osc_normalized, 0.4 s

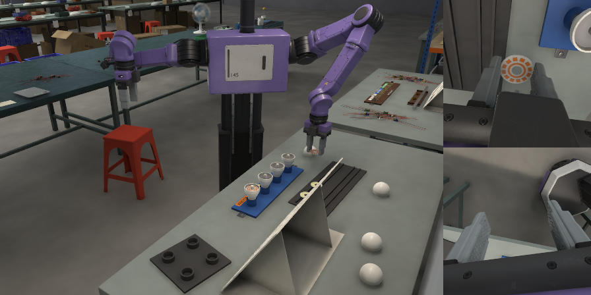R 310 -470 327, 0 0 -100, -97 24 0, 75. L 346 242 112, 0 1 -100, -70 -72 -1, 41. Base. Camera 1653 -230 770, -90 7 -43, 8 100 -1

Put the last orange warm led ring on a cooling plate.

[0.000, 0.000, 0.000, 0.000, 0.000, 0.000, -0.59, -0.094, -0.453, 0.173, -0.013, -0.003, -0.011, 0.23, 0.000, 0.000, 0.000]
